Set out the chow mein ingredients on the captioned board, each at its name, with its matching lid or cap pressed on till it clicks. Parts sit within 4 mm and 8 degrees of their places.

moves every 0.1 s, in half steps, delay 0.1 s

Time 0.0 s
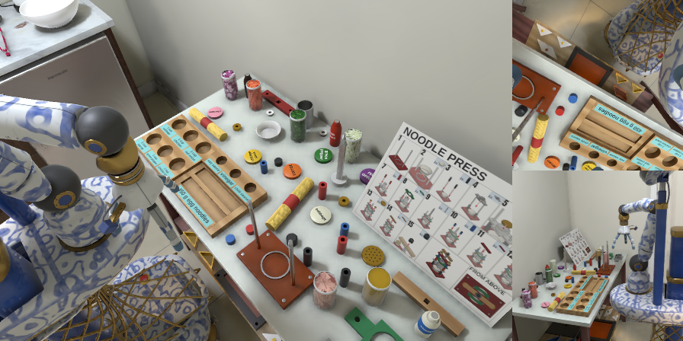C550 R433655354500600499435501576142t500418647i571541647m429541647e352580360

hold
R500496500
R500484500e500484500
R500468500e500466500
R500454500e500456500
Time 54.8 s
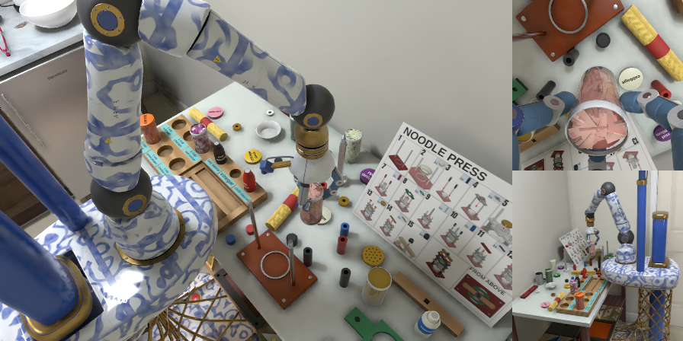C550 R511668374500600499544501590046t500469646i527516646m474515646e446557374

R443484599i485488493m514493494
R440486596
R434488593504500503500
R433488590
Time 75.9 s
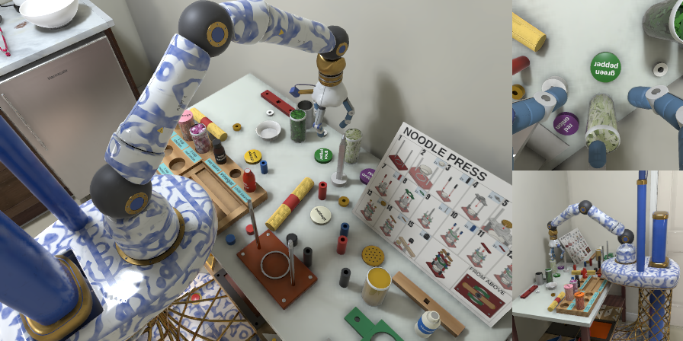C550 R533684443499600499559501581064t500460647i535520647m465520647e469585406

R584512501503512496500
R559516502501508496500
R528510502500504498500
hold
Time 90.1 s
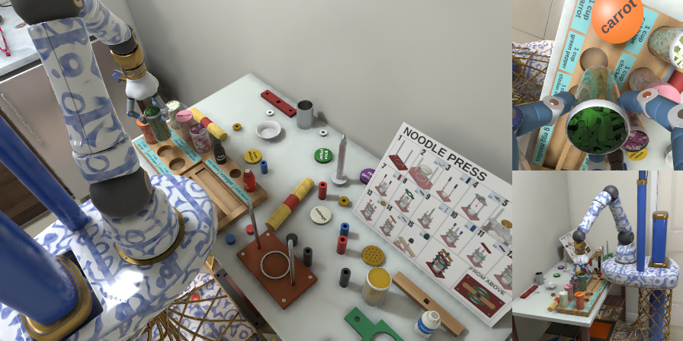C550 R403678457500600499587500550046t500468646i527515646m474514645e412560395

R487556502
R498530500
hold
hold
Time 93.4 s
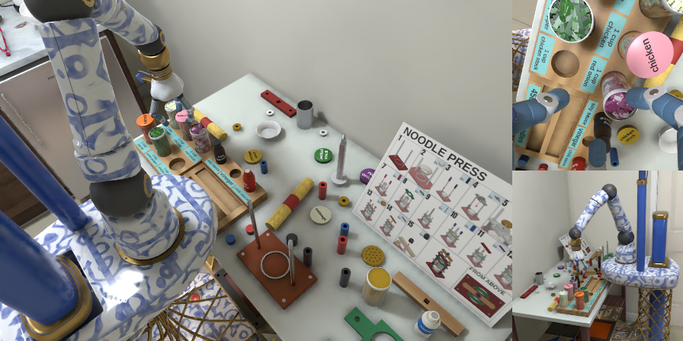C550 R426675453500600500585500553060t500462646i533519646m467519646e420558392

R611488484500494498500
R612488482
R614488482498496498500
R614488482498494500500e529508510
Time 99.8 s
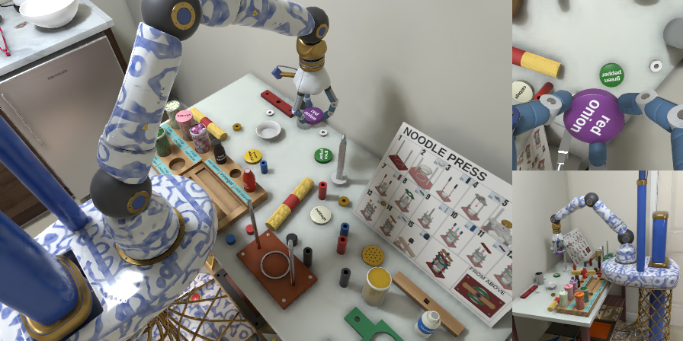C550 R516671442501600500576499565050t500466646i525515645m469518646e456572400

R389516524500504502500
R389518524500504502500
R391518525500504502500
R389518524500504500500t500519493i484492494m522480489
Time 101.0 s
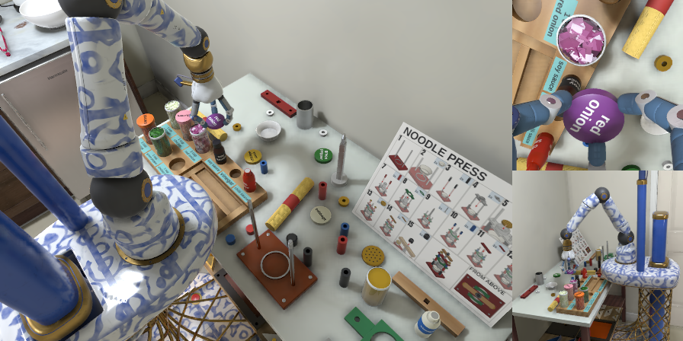C550 R446682456500600500582500558050t500466646i525514645m469517646e425563401

R440510512502502500500
R468504506
Rt500520493i486492495
hold
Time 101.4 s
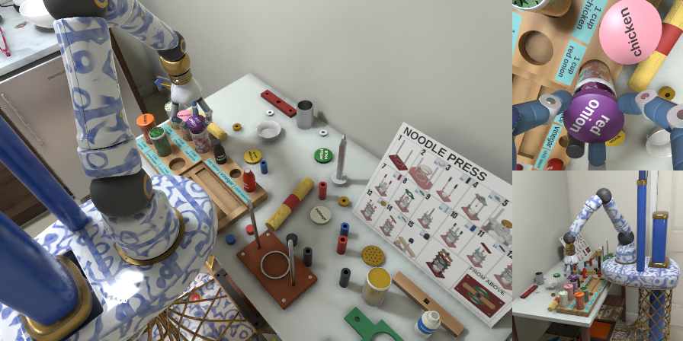C550 R433685459500600500583500556050t500465646i525514645m469517646e420564402

R500498500
R500500500
R500508500
R500516500
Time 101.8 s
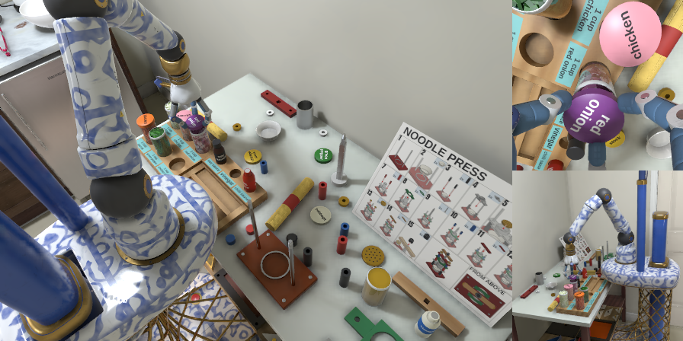C550 R433685459500600500583500556050t500466646i525514645m469517646e420564402

R500518500
R500518500
R502518500
R500516500i487493495m523480488
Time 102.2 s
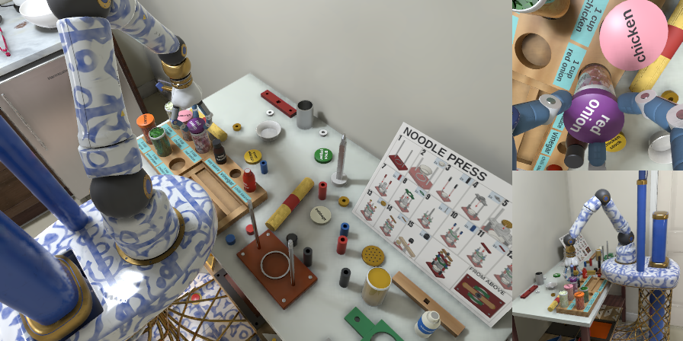C550 R433688459500600500583500556050t500466646i525514645m469517646e420565405

R500518500
R500518500
R500518500
R500516500m522481489
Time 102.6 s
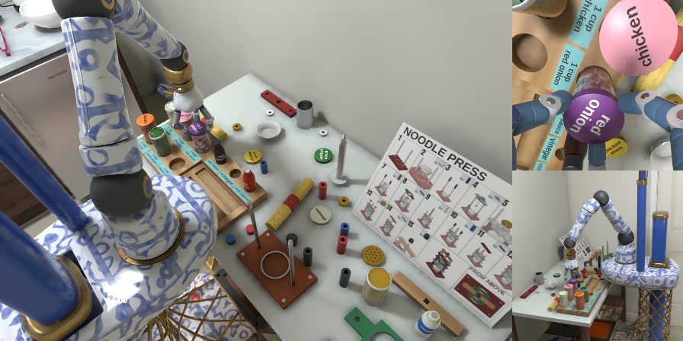C550 R433692459500600500583500556050t500466646i525514645m469517645e420567407

hold
R500512500t500519494i482490492m524487491
hold
hold
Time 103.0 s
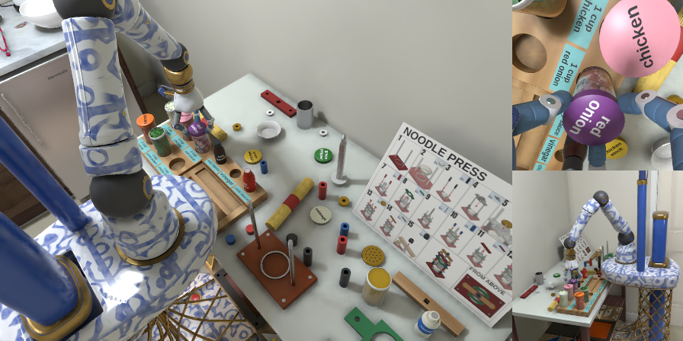C550 R433692459500600500583500556050t500466646i525514645m469518645e420567408

R500506500t500510497i491495496m512492496
R500500500t500499500i499500500m500499500
R500498500i500501500m499499500
R502496500t500498500i501501500m498499500
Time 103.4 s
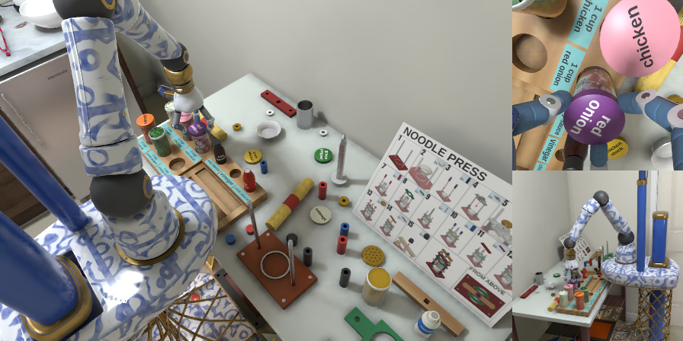C550 R433692459500600500583500556051t500465646i526515645m469519645e420567407

R504480499t500498500i501501500m498500500
R513464498t500498500i502501500m498500500
R532456494t500494501i509505501m495503501
R557460491i509505501m496502501
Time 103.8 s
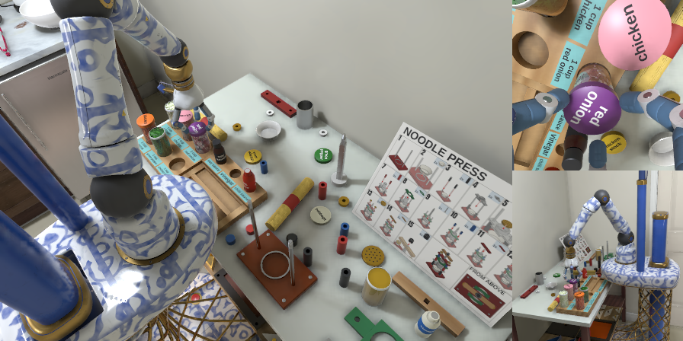C550 R434688459500600500583500556056t500462646i527516645m467519645e421565405

R582478488i508505501
R597498487
R603514484498500500500
R603522484
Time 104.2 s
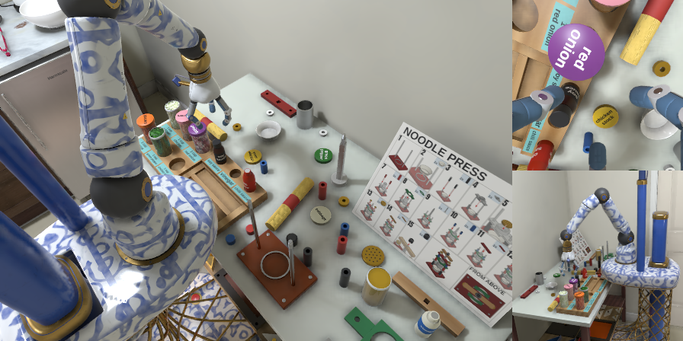C550 R449683457500600500583500556069t500457647i536521646m463521646e427564402

R601528484
R599530486
R601532486
R599532486
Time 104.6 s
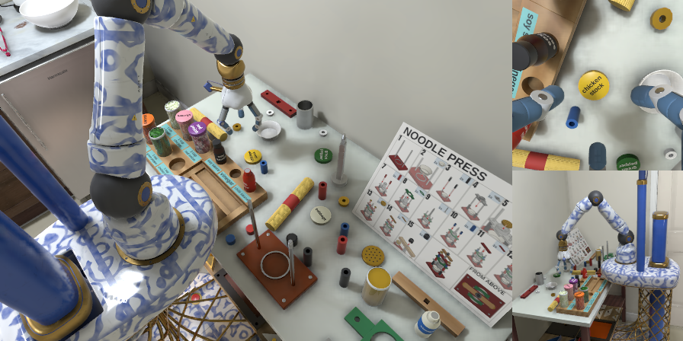C550 R471689454499600500583501556069t500457647i537521646m463521646e438569406

R601534486
R601532486500500498500
R599532486
R601532486
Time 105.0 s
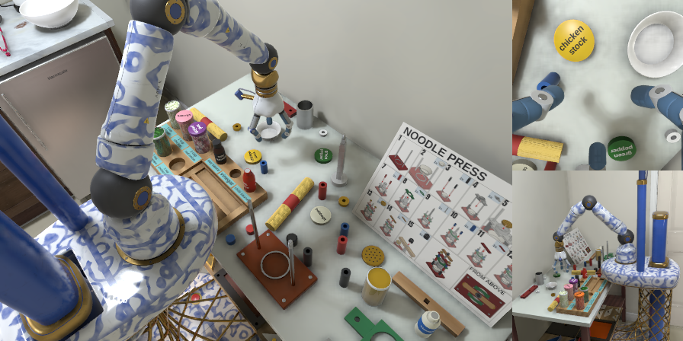C550 R492696451499600500583501556069t500457647i537521646m463521646e451576410

R599534486
R597536485
R595536487500500498500
R588534487
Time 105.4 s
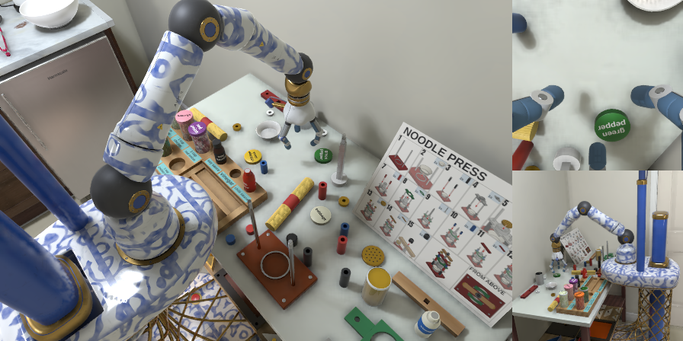C550 R513703448499600500583501556069t500457647i537521646m463521646e465587411

R569532490
R546526493
R523516497
R508504500
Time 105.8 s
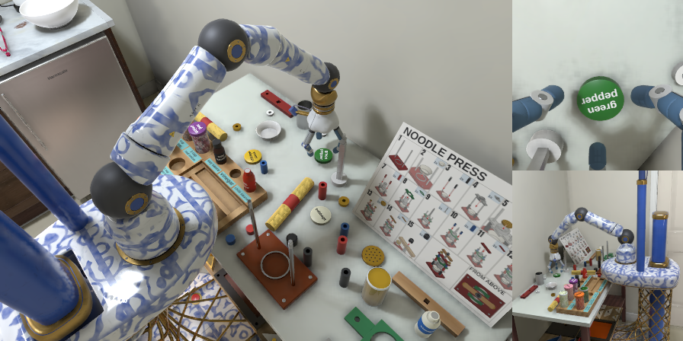C550 R528710446499600500583501556069t500457647i537521646m463521646e475598411

hold
hold
R498514502
R498530502
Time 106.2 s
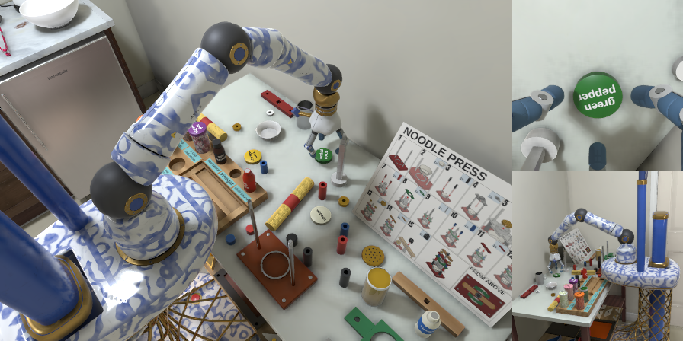C550 R529711446500600500583500556069t500457647i537521646m463521646e475598411

R500530502
R500524500
R500520500
R500520500500498500500t500503500i498499500m502499500
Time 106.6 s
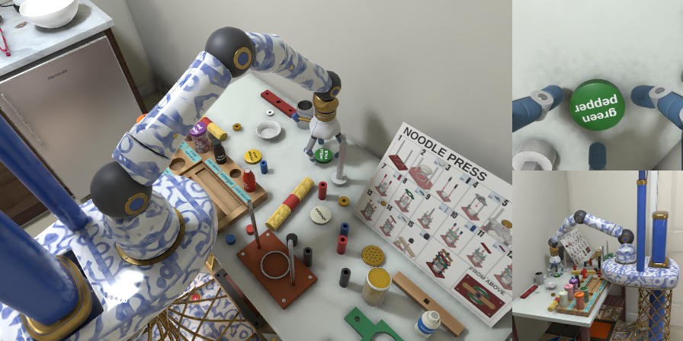C550 R529717446500600500583500556069t500457647i537521646m463521646e476602412

R500514500t500509500i493496500m507496500
R500506500t500512500i490494500m510494500
Rt500512500i490494500m510494500
Rt500505499i494497499m506497499
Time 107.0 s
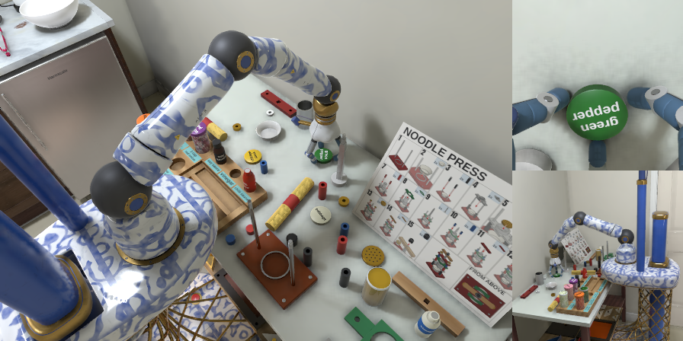C550 R529720446500600500582500557057t500464647i532519646m468518646e477604412

Rt500511496i486492495m514492495
R500502500t500519492i476486489m523487489
Rt500520492i474485488m525486488
hold
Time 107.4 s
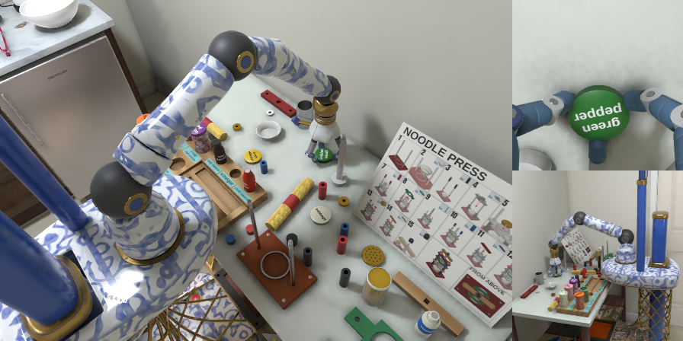C550 R529720447500600500582500557050t500468646i529517646m472516646e477604412

R492492500
R479476502
R458458504
R434448505
